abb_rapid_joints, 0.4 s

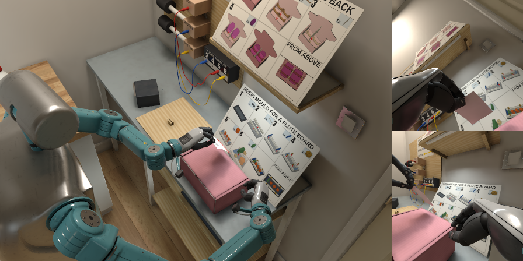R joints 50 44 -35 66 113 -51 -24, 612 -260 150, 3 71 -71, 91 27 30, 9, tips 15 35 124, 21 58 126, 4 58 125. L joints 62 0 -75 92 -32 -84 81, 589 -73 243, 78 -4 -63, -63 -5 -78, 0, tips 15 -40 124, 20 -50 125, 4 -53 124. Torso joints 306. Base. Camera 75 -705 1204, 39 55 -74, 83 -56 2
T_ROB_R: MoveAbsJ [50.5,44.3,-35.3,66.1,113.4,-51.2,-24.4], vmax, fine, tool0;
T_ROB_R: g_MoveTo 8.5;
T_ROB_R: Set_thumb [15.3,34.9,123.9];
T_ROB_R: Set_index [21.4,58.4,125.5];
T_ROB_R: Set_middle [4.1,58.5,125.3];
T_ROB_L: MoveAbsJ [62.2,0.4,-75.5,92.4,-32.0,-83.7,80.6], vmax, fine, tool0;
T_ROB_L: g_MoveTo 0.0;
T_ROB_L: Set_thumb [14.9,-39.9,123.8];
T_ROB_L: Set_index [20.4,-50.2,124.7];
T_ROB_L: Set_middle [3.9,-52.6,123.9];
Set_torso [306.2];
Set_base [0.0,0.0,0.0];

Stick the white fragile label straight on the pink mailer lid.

T_ROB_R: MoveAbsJ [50.4,44.1,-35.3,65.8,113.5,-51.3,-24.7], vmax, fine, tool0;
T_ROB_R: g_MoveTo 8.4;
T_ROB_R: Set_thumb [15.4,34.8,123.9];
T_ROB_R: Set_index [21.4,58.6,125.6];
T_ROB_R: Set_middle [4.4,58.4,125.7];
T_ROB_L: MoveAbsJ [64.4,-3.9,-78.3,87.2,-30.1,-85.5,83.1], vmax, fine, tool0;
T_ROB_L: Set_thumb [16.5,-48.1,120.8];
T_ROB_L: Set_index [19.9,-42.0,121.3];
T_ROB_L: Set_middle [4.1,-49.6,122.4];
Set_torso [307.1];
